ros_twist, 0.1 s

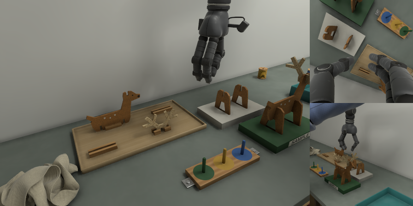R 654 -238 175, 6 7 -100, -8 99 6, 40, tips 0 -32 176, 15 30 178, -15 31 178. Base. Camera 358 310 392, 62 -63 -46, -74 -67 -7

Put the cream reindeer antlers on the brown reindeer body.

twist: {linear: {x: 0.077, y: 0.152, z: 0.003}, angular: {x: 0.09, y: -0.12, z: 1.06}}
gripper: {position: 0.040}
thumb: {thumb_x: 0.000, thumb_y: 0.000, thumb_z: 0.000}
index: {index_x: 0.000, index_y: 0.000, index_z: 0.000}
middle: {middle_x: 0.000, middle_y: 0.000, middle_z: 0.000}
cmd_vel: {linear: {x: 0.000, y: 0.000}, angular: {z: 0.00}}
